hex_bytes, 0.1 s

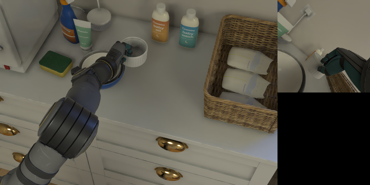R -53 868 781, 30 82 49, 42 -57 70, 1, tips 13 31 104, 18 45 105, 3 44 105. Camera 998, -1 80 60, 100 1 0

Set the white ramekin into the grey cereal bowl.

89D7757BA7F07FF800FFF800800800800800800800800800
